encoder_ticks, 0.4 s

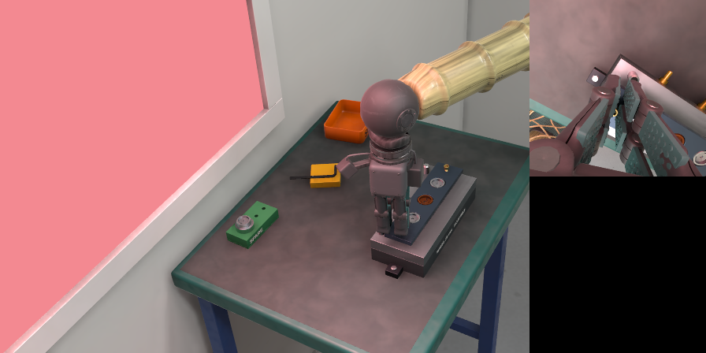R joints 110 19 85 96 108 90 -132, 695 97 892, 0 0 -100, 46 -89 0, 8. Torso joints 402. Camera 120 808 1746, 61 -48 -62, -69 -71 -13
3296,2268,3013,3143,3282,3068,550,8,402

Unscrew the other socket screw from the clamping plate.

3269,2264,3050,3147,3261,3094,149,0,402
